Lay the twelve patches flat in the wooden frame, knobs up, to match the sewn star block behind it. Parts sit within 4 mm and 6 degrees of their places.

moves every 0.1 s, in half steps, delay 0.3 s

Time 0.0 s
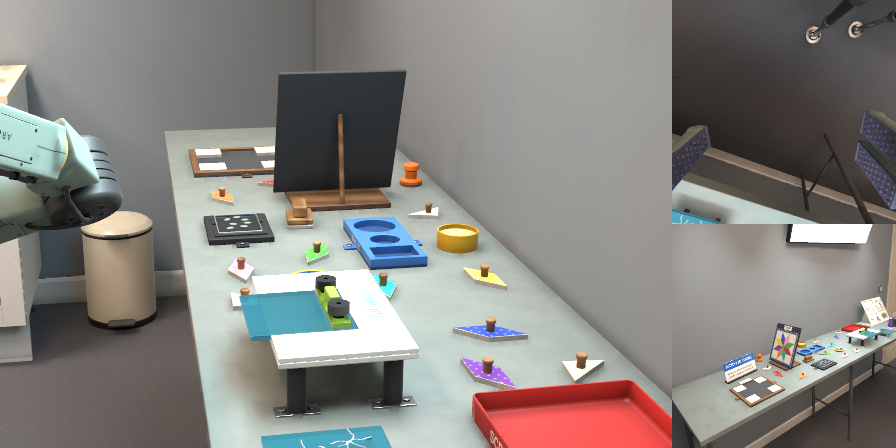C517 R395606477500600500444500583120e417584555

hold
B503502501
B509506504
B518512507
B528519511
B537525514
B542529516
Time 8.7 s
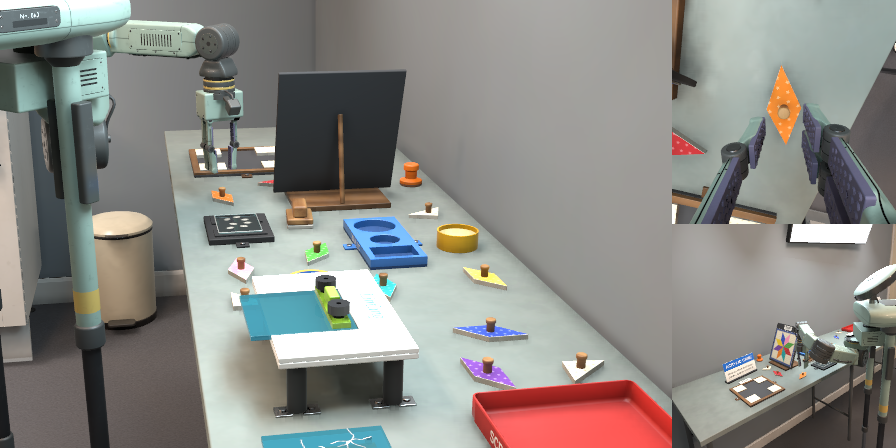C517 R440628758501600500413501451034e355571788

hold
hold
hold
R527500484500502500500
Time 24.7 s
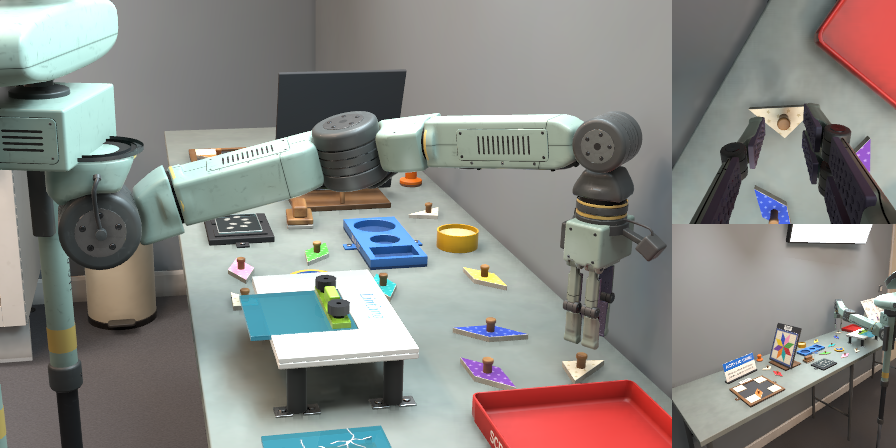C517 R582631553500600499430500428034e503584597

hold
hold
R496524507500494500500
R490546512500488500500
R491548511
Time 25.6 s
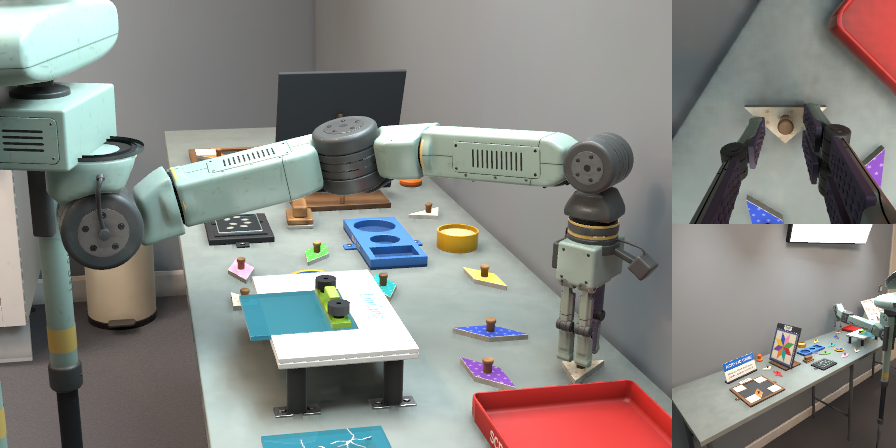C517 R580639555500600500434500425034e503586602

hold
hold
hold
R498472503
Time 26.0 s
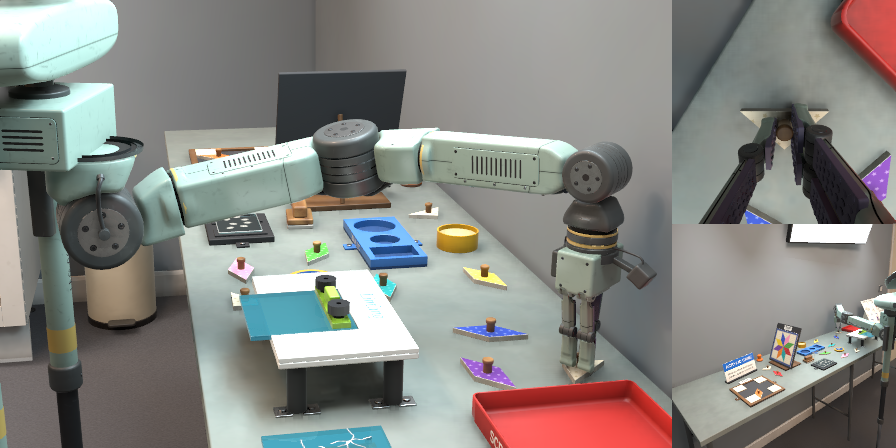C517 R580641555500600500434500425013e503588603

R492444512
R479428532500502500500
R465430554500506500500
R452446569500510500500
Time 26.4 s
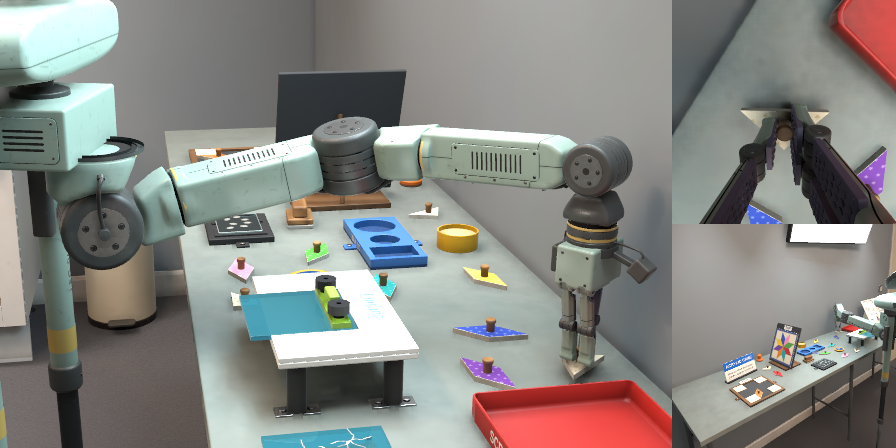C517 R579638555500600500434500425012e503587603

R441462579499512502500
R435480584501512503500
R433490585501512503500
R429498583501512503500
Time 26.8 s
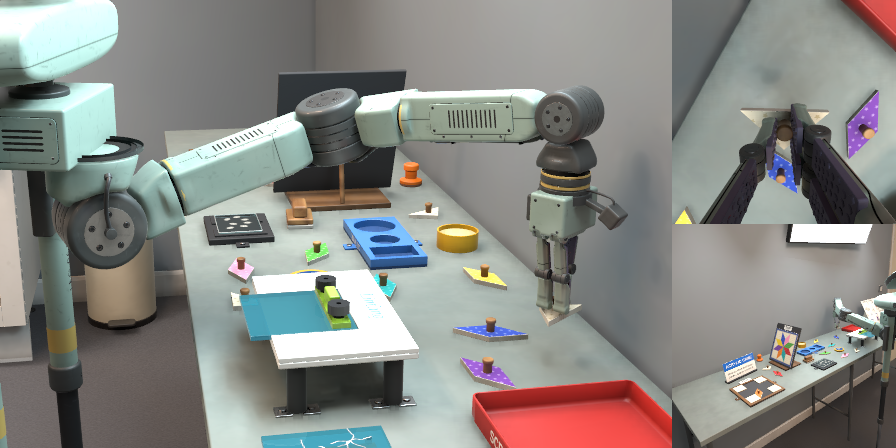C517 R571625567501600500430501428012e497579614

R428500582499512502500
R425502582499512502500
R424500577501510503500
R422500576501510503500
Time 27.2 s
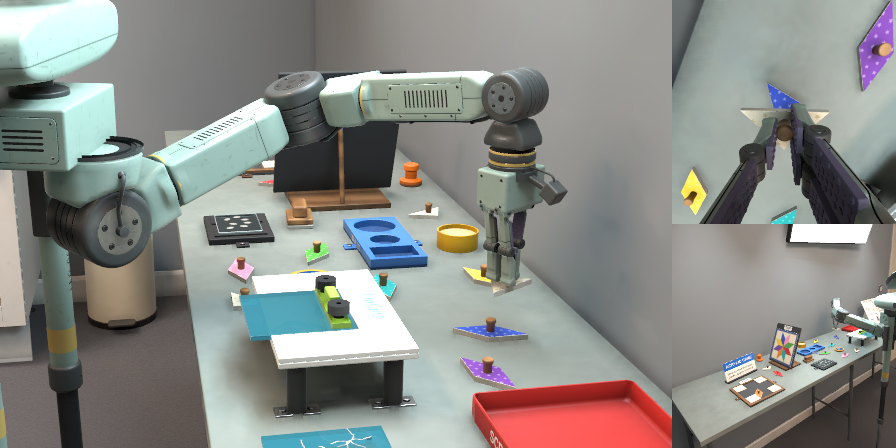C517 R556622585501600500424501435012e485576634

R419500576501512503500
R421502573499512502500
R419502573499512502500
R417502572501512503500
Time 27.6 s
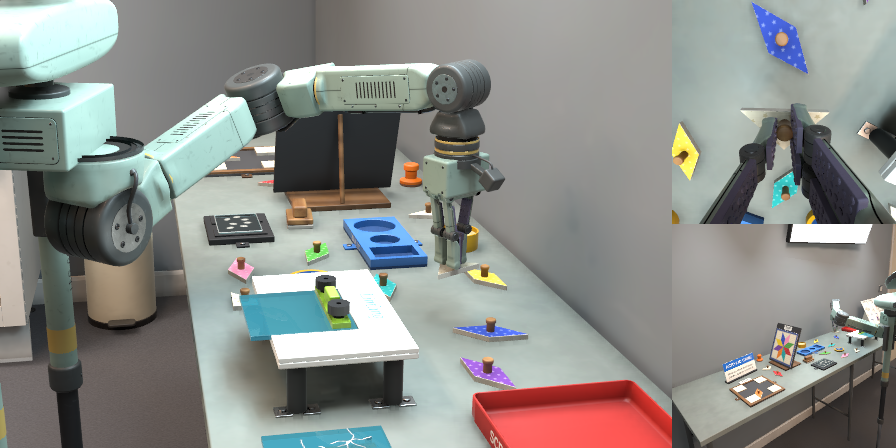C517 R540622601501600500419501441012e468576651

R417500572501512503500
R418500571499512502500
R417500568499510502500
R417502568502510501500e393494518
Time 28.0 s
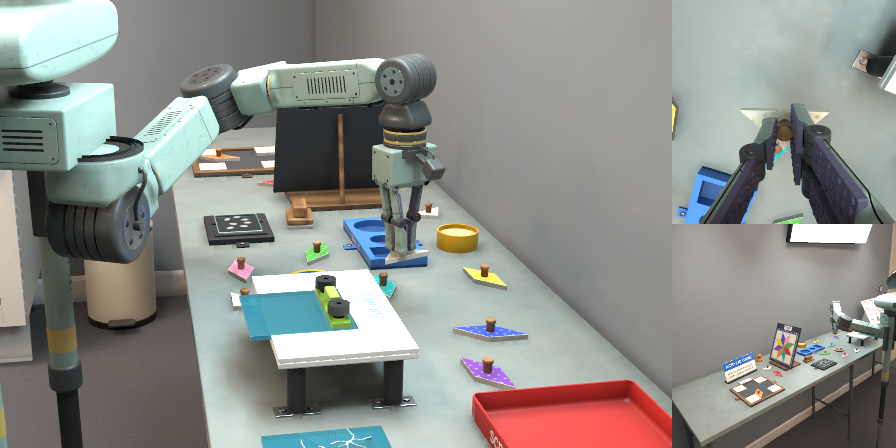C517 R522622617501600500414501448012e449578663

R417502568502510501500e388490510
R427500560499510502500
R438500551499508502500
R457504536501506503500e443494496
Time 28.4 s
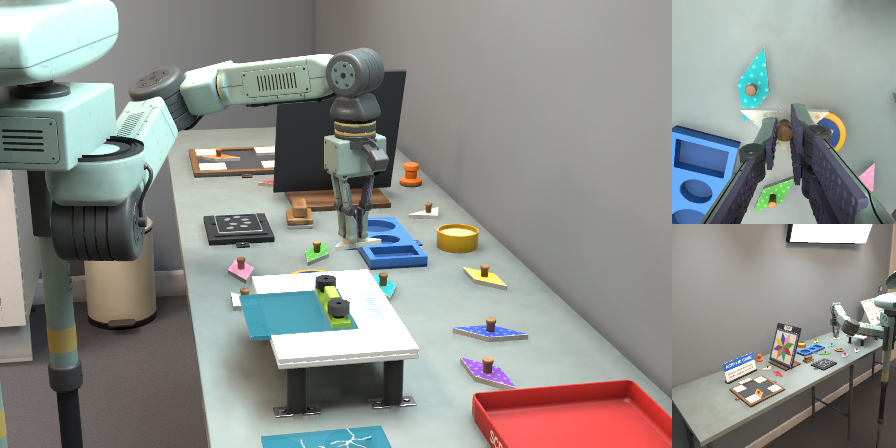C517 R504622631501600500411501455012e426580669

R469506525501504503500e454476489
R485504512e477480492
Re492494497
hold
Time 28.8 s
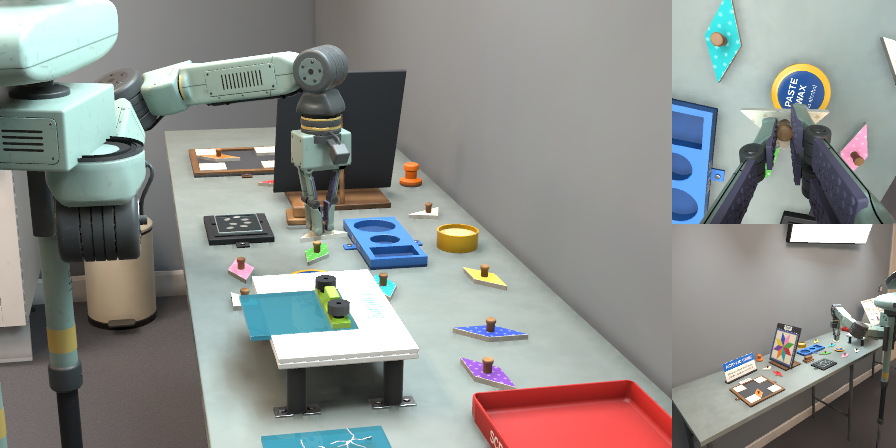C517 R492623641500600500408500460012e409581670

hold
hold
hold
B499501500
B497504500
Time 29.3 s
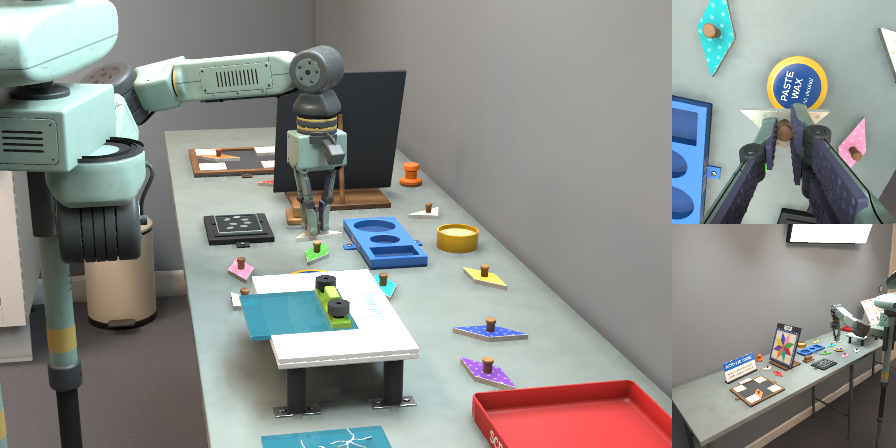C517 R491623642500600500408500460012e406578669

B495509501
B492513501
B490517501
B487521501
B485526501
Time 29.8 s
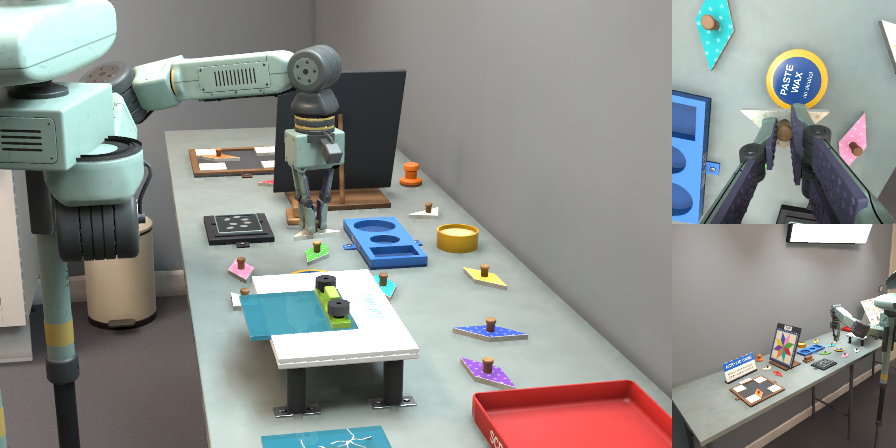C517 R490623644500600500408500460012e405578670

B483529501
B481532502
B479535502
B478537502
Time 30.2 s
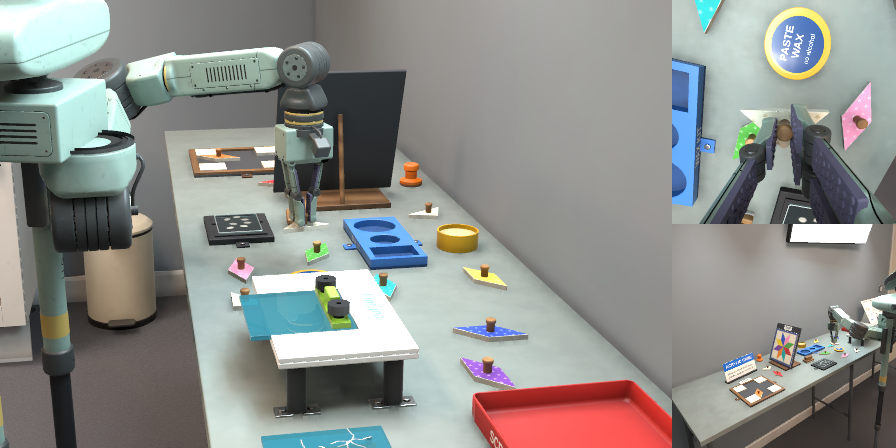C517 R485623655500600500408500460012e401578680

B477539502
B475542502
B474543502
B474544502
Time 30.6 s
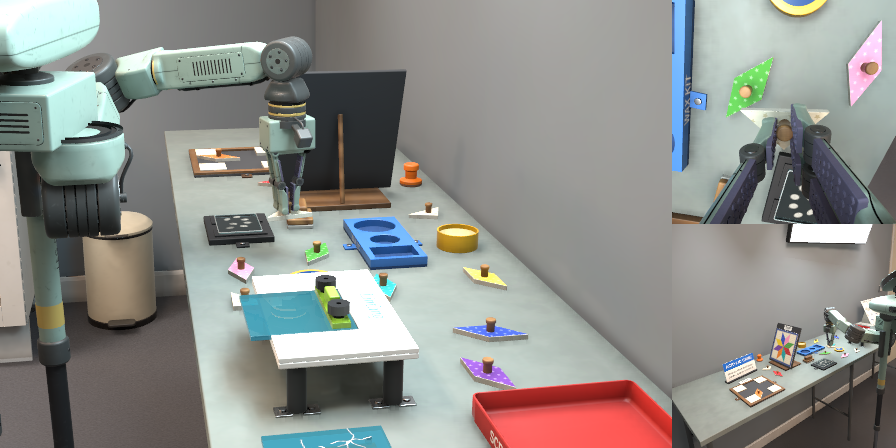C517 R477623672500600500409500459012e393578696

B474544503
B474544503
B474543502
R500500500 B474543502
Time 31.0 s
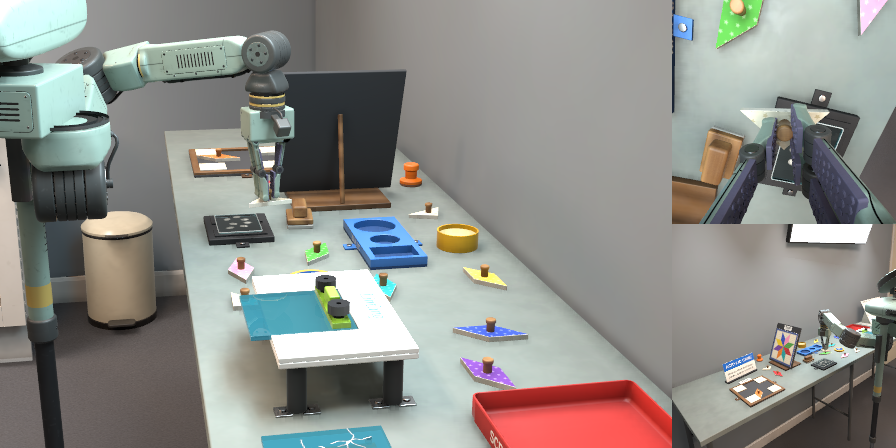C517 R467623693500600500409500459012e383578716

B475542502
B477540502
B478538502
B479534502
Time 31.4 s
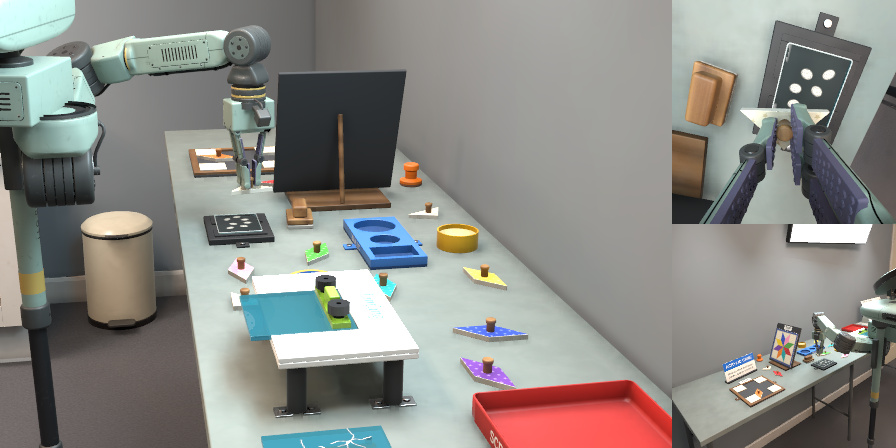C517 R457623713500600499409500458012e373578736

B481531502
B483528501
B485525501
B488521501
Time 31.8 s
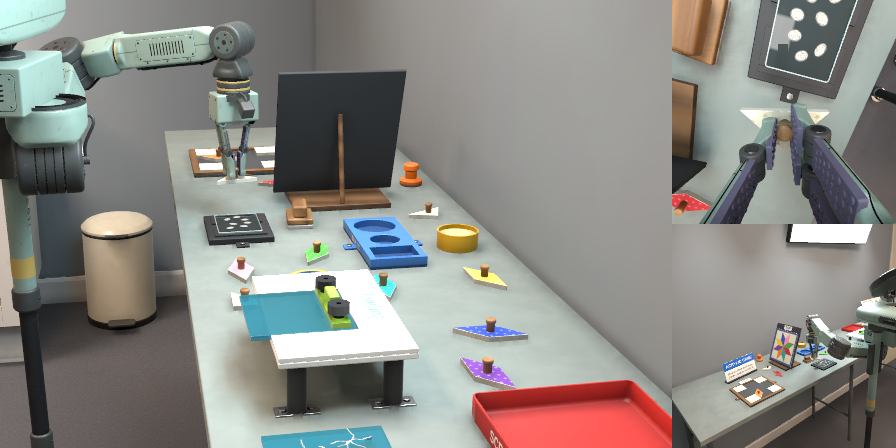C517 R449623731500600499409500458012e364578753

B491517501
B493513501
B495508500
hold
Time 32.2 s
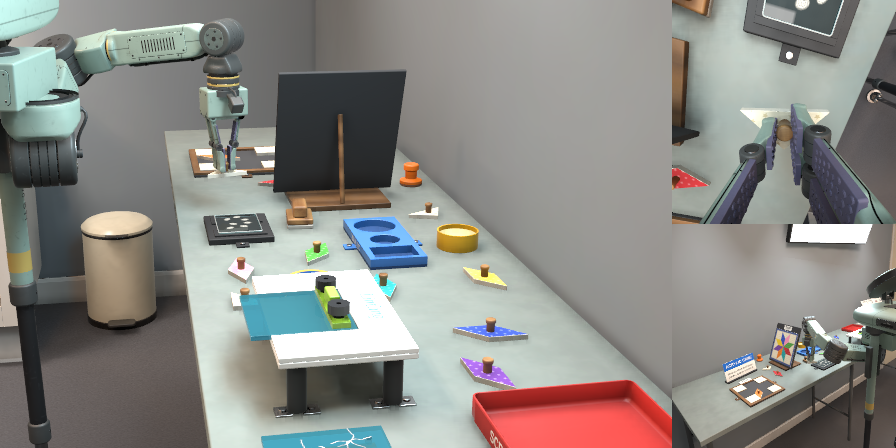C517 R443623742500600499410500457012e358579765

hold
hold
hold
hold
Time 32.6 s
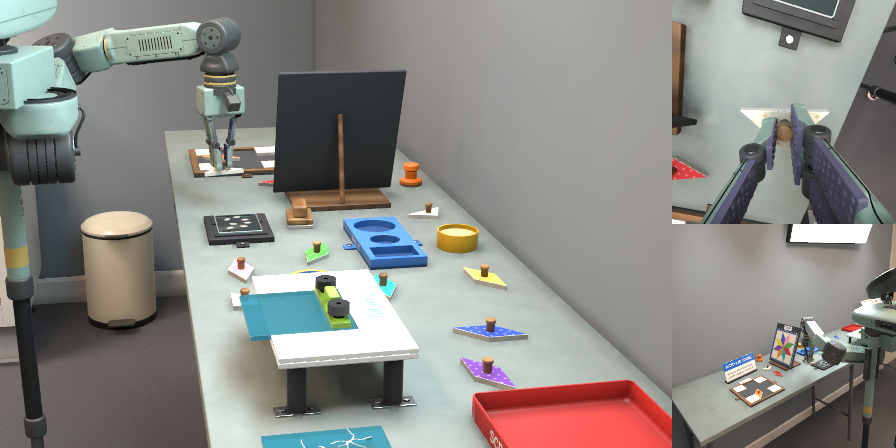C517 R442623745500600499410500457012e356578769

R501500527500502500500
R505500558500506500500
R506500585500508500500
R507500603500510500500
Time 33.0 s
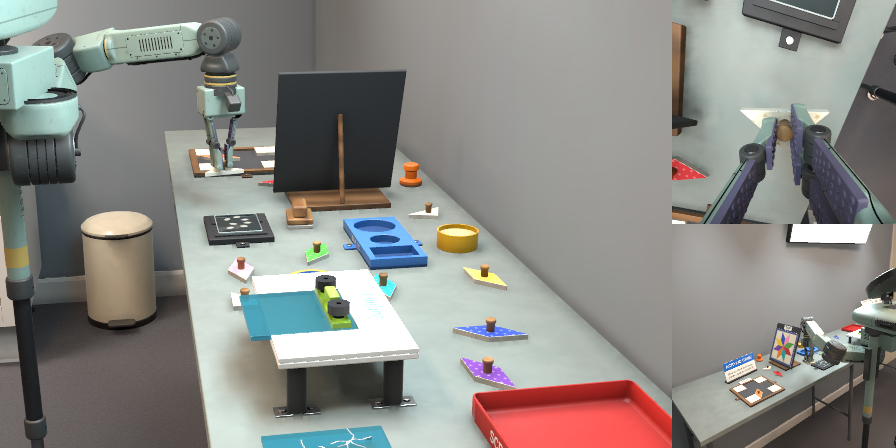C517 R442623745500600500409500458012e356578768

R508500608500510500500e498496499
R510500609503510499500e502478494
R509498611503512499500e511486498
R509498611503512499500
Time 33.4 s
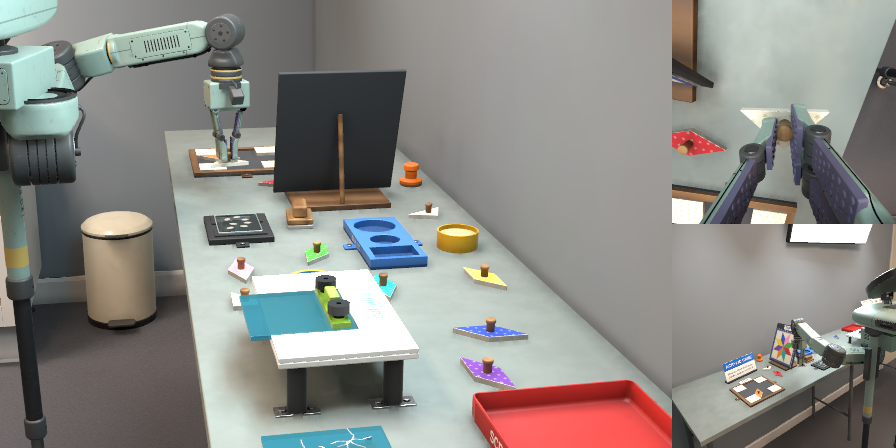C517 R443623764500600498407499463012e355582769

R510502612503512499500
R509506611503510499500
R509514611503510499500
R509524606503512499500
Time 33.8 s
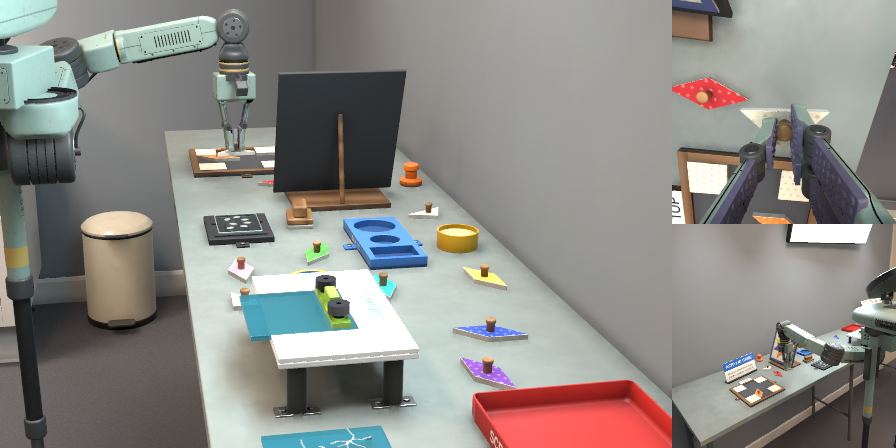C517 R445623788499600498404499471012e358580769

R507540584503510499500
R506548561503506499500
R504544534
R503534514503502499500
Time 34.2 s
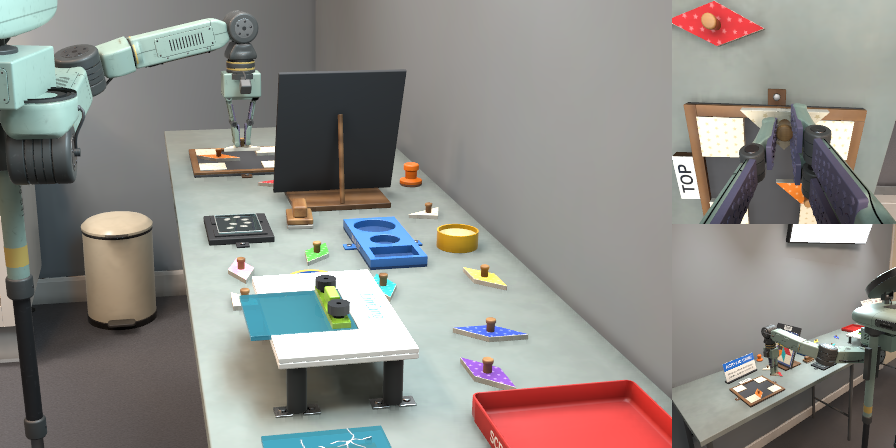C517 R446627810499600498402499479012e367584771

R502518504
hold
hold
hold
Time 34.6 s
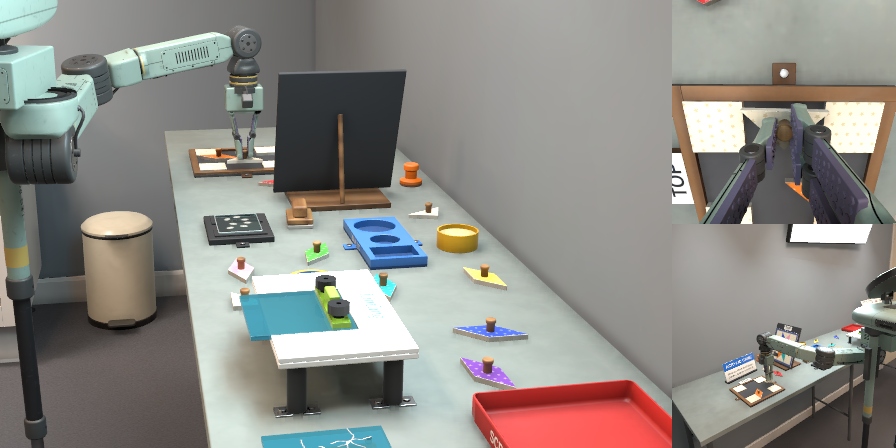C517 R447636817500600500402499481012e370589772

hold
R501500498
R502500497
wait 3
R500506500500498500500
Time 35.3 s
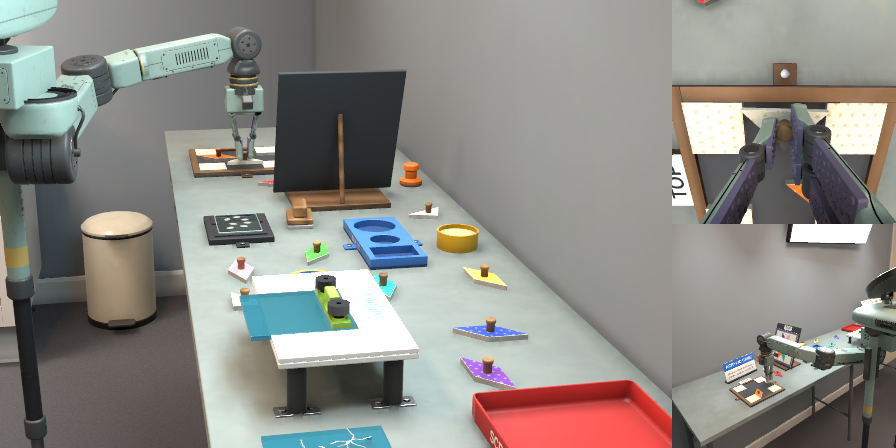C517 R447636817500600500402500481012e370589772

R498510499500496500500
R498514499500496500500
R500514500
R500514500
R500510500
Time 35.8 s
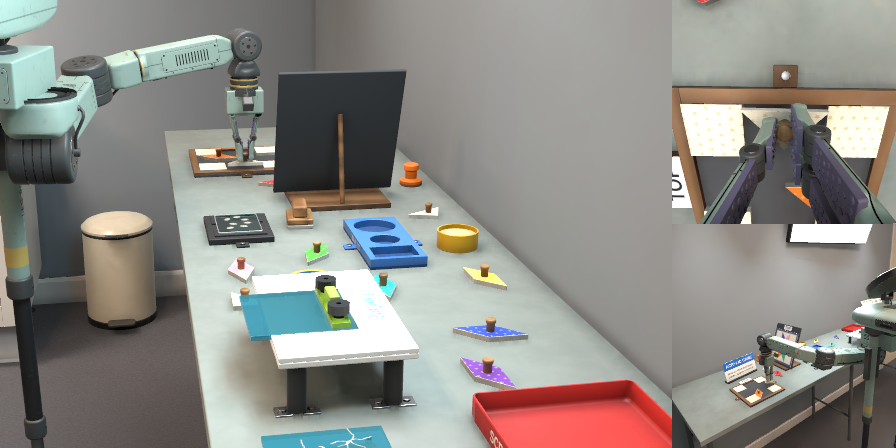C517 R447637816500600500402500480012e370589772

R500506500
hold
hold
R500500500500500500510
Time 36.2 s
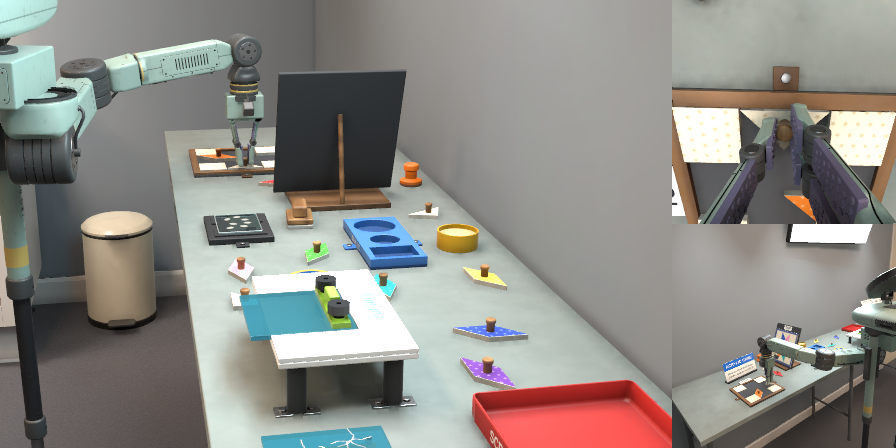C517 R447640816500600500402500479012e369591773

hold
hold
hold
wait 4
R499496497
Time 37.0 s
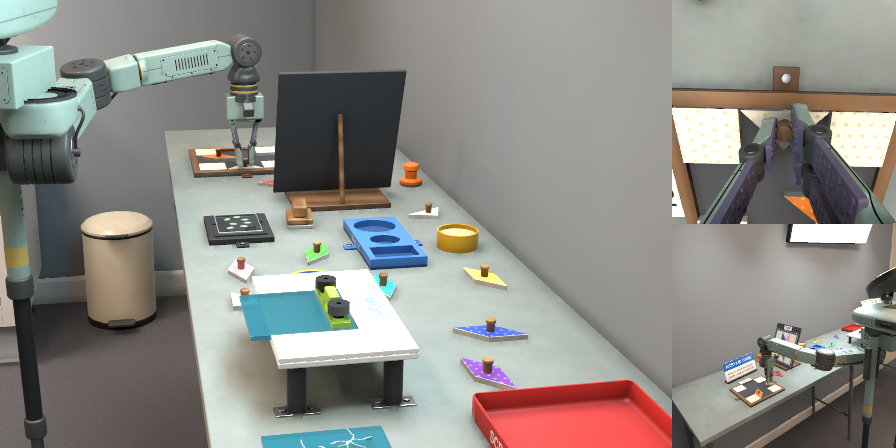C517 R447640816500600500402500479015e369591773

R498474496
R497446491
R494426470498494499500
R489422443496490499512
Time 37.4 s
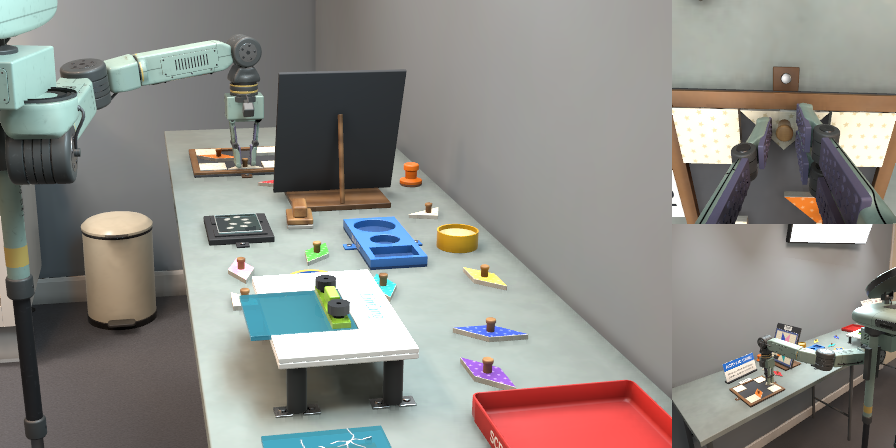C517 R447640816500600500402500479022e369591773

R486436419494488498500
R484458404494488498500
R483476394493488500500
R488490390493486500500
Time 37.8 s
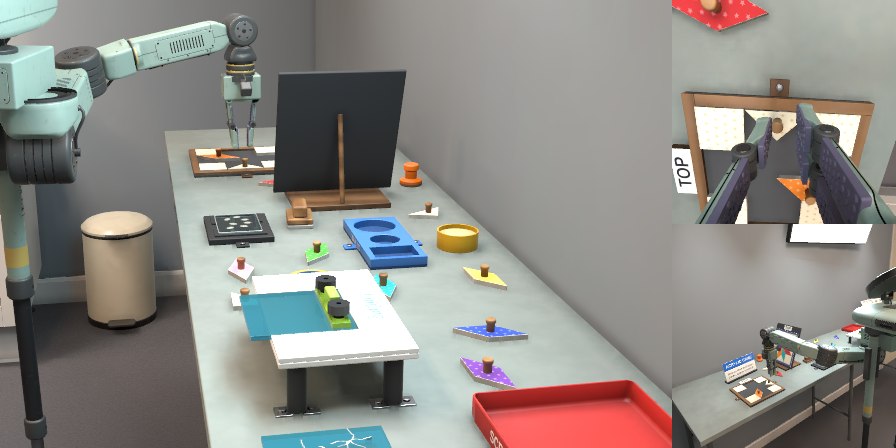C517 R446626809500600499403500475022e366584771

R492498387491486499500
R498500386492486497500
R503500390492486497500
R509500387492488497500
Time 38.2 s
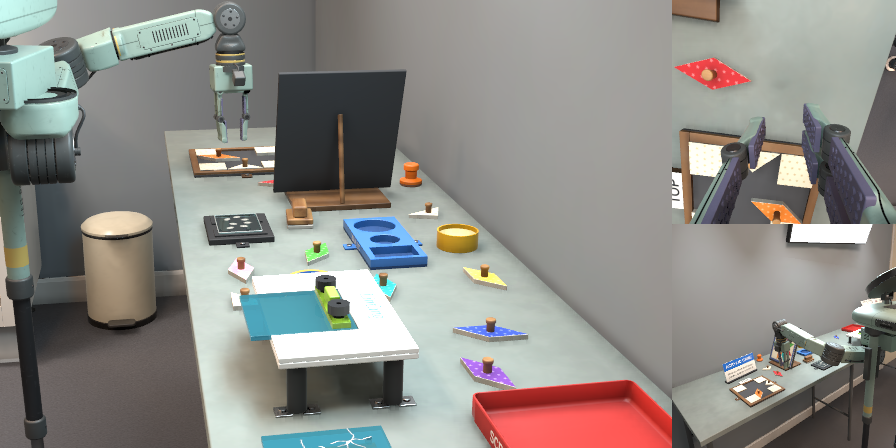C517 R443620788502600495406500466034e357580769

R516500388492488497500
R521500387492486497500e515480495
R527498389492486497500
R532498392492486497500
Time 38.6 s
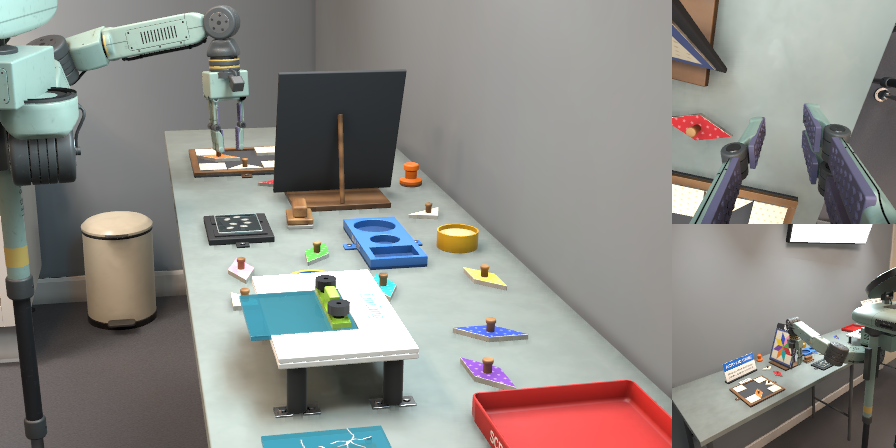C517 R444619764504600492410500457034e353579768

R541498393492486497500
R545500398493486496500e567508508
R552498398493486496500e578508505
R556498403493486496500e580498498
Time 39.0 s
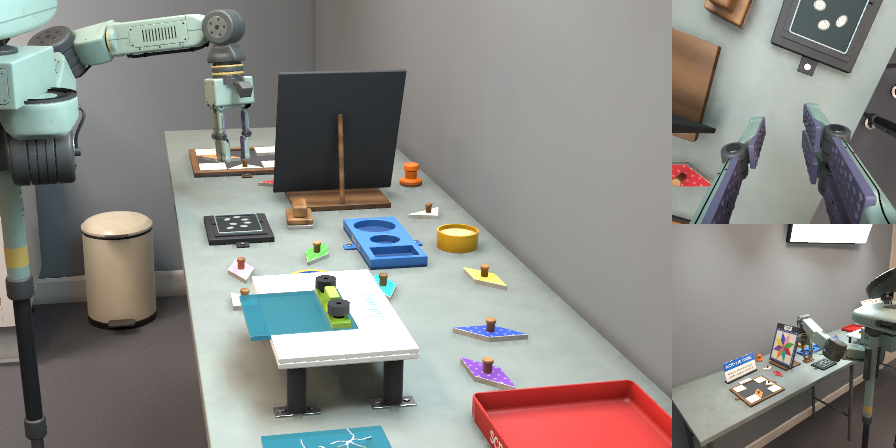C517 R449619741507599488415500448034e358574767

R562498405495488497500e593506496
R566498407495488497500e596506491
R571498413493486496500e593498482
R575496418494486494500e598510478
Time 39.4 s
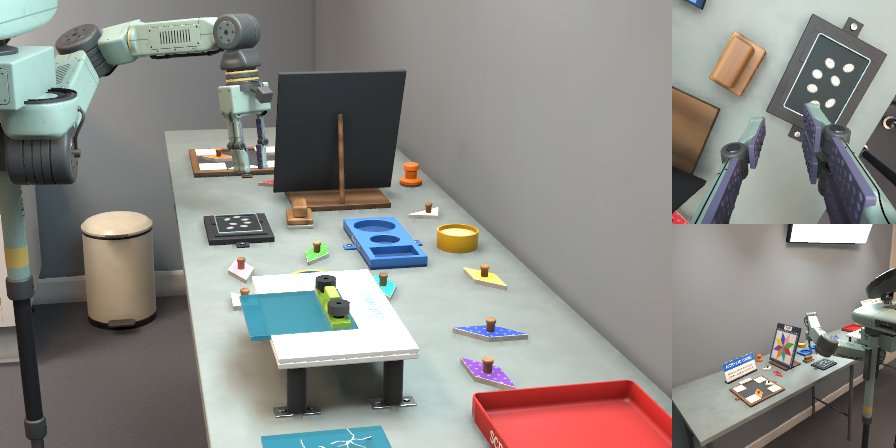C517 R460619720511598485420500439034e373573768

R577496422494486494500e597510472
R581498424494486494500e588496464
R583498425494486494500
R585496429497486493500e586504453
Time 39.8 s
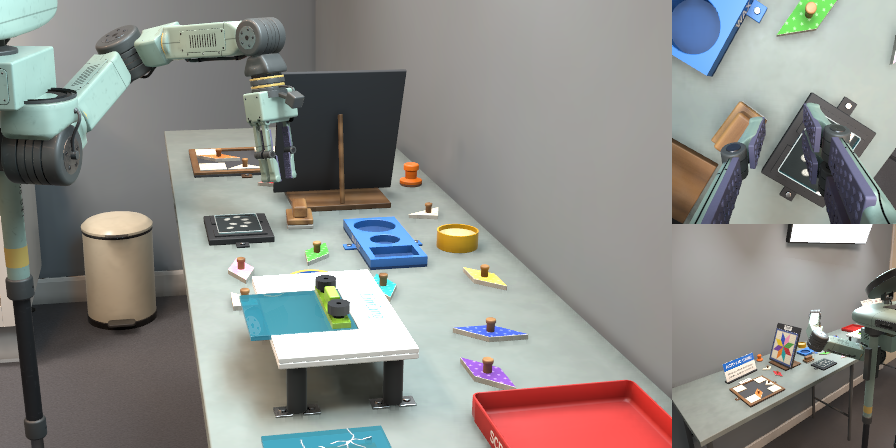C517 R475618701515597483427499432034e395575764

R588496431497486493500e590520449
R589498434494486494500e581514445
R591496438495484492500e571500439
R593496439497484493500
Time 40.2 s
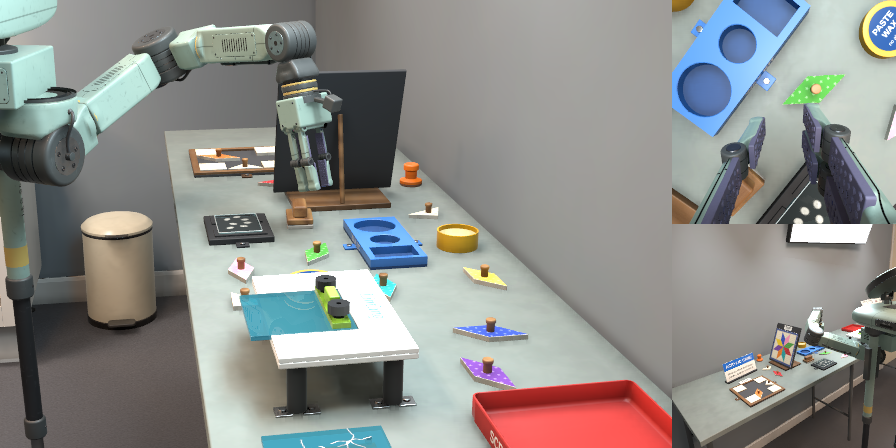C517 R493617684520596482434499425034e415574755

R594496440497486493500
R597496439495486492500
R596496441497484491500
R592496443498484492500
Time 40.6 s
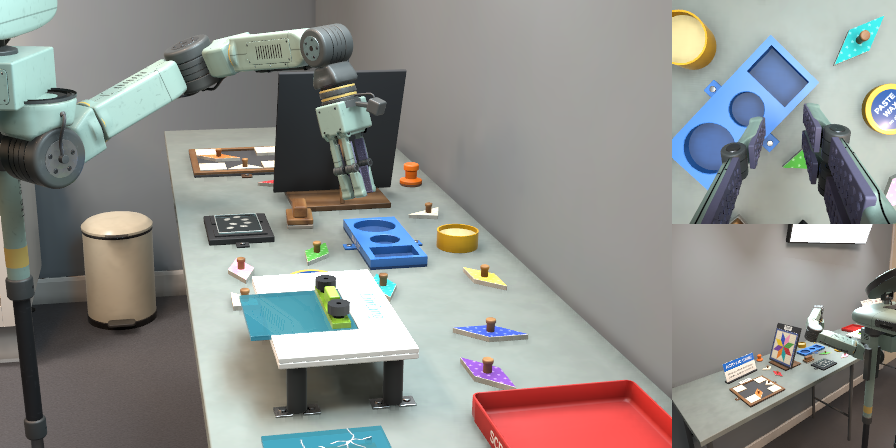C517 R512617670525595482443499418034e431575742

R596498441498486492500
R595506443498486492500
R594518444497484491500
R587528447497484491500
